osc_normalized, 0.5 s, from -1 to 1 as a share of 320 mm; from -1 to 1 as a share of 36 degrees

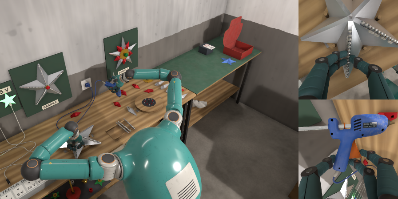R 708 -224 174, 69 26 -67, -72 30 -63, 40, tips 0 -38 146, 12 35 147, -12 3 147. L 458 224 63, 25 -9 -96, -55 -83 -6, 3, tips 0 10 145, 12 -10 146, -12 -10 146. Base. Camera -544 591 1223, 56 -55 -62, -69 -73 2

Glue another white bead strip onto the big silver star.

[0.000, 0.000, 0.000, 0.000, 0.000, 0.000, 0.61, 0.000, 0.000, 0.000, 0.000, 0.000, 0.000, 0.000, 0.000, 0.000, -0.001, -0.007, 0.101, -0.014, 0.000, 0.000, 0.73, 0.000, 0.066, 0.019, 0.000, -0.055, 0.015, 0.000, -0.054, 0.013, 0.000, 0.000, 0.000]
